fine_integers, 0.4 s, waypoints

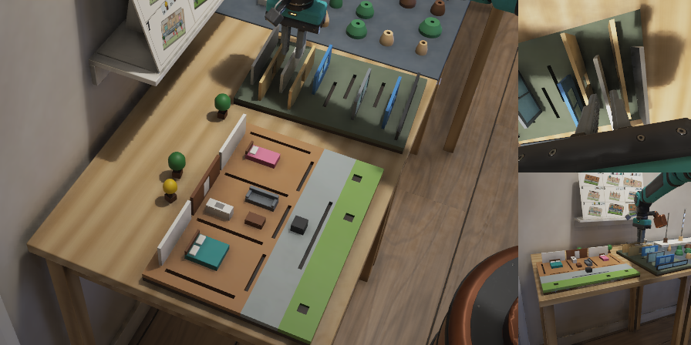R 693 -387 851, 0 0 -100, 96 -27 0, 18. Camera 702 810 1830, 2 -66 -75, -99 -9 5
69346,-38716,85067,25059,18924,-28,1791

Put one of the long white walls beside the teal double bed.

69318,-38768,82084,25071,18935,-19,1791
